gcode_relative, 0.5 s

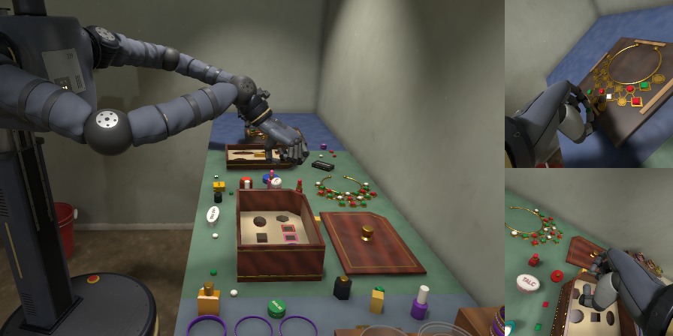R 710 12 935, 5 1 -100, 100 0 5, 16, tips 17 25 106, 17 68 108, 6 44 74, -10 40 66, -21 39 60. L 474 618 846, 0 4 -100, 0 -100 -4, 3, tips 18 -33 106, 18 -58 109, 6 -45 63, -10 -42 56, -22 -41 51. Base. Camera 803 -834 1290, -19 90 -39, 98 22 2

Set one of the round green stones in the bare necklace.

T1 G91 G1 X0.0 Y0.0 Z0.0 A0.0 B0.0 C0.0 S15.7
T2 G91 G1 X29.5 Y99.6 Z-22.7 A0.3 B0.1 C-4.1 S0.0
